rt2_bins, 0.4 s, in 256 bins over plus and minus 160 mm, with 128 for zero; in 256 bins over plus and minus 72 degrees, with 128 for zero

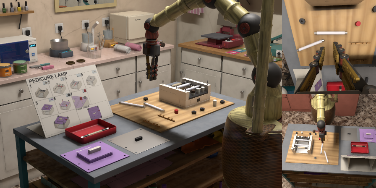R 707 -29 202, 1 1 -100, -99 13 -1, 23. Base. Camera -692 1731 844, 61 -73 -31, -77 -64 0

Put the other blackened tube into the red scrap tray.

0 130 39 130 128 128 128 211 128 128 128
